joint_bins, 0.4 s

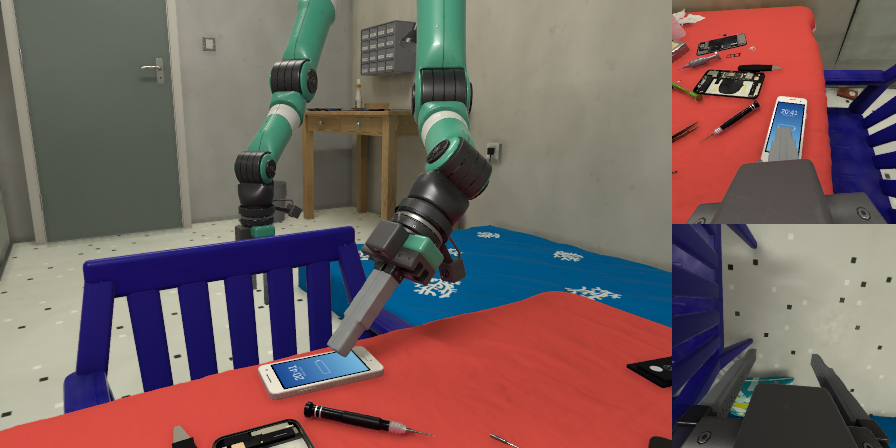R joints -39 30 25 0 -54 39, 274 18 413, 0 0 -100, 0 -100 0, 80. L joints 54 12 64 43 -51 -68, 359 478 521, 71 9 -70, 12 -99 0, 0. Torso joints 231. Base. Camera 604 889 759, -49 -84 -22, -86 50 0

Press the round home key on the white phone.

128 128 128 128 128 128 255 131 113 147 117 136 149 0 128 128 128 128
